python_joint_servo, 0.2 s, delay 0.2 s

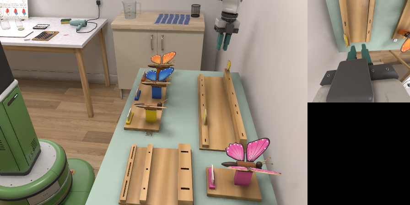R joints 8 91 -115 72 104 -70 146, 912 196 191, -10 -3 -99, -99 -8 10, 20. Torso joints 604. Base. Camera 630 -910 638, -2 83 -56, 100 2 -2
arm.servo_j([0.140, 1.588, -2.010, 1.262, 1.809, -1.229, 2.547])
arm.gripper.move(0.020)
torso.move(0.604)
base.move(0.000, 0.000, 0.000)

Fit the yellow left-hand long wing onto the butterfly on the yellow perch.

arm.servo_j([0.098, 1.513, -2.005, 1.087, 1.775, -1.106, 2.615])
torso.move(0.605)
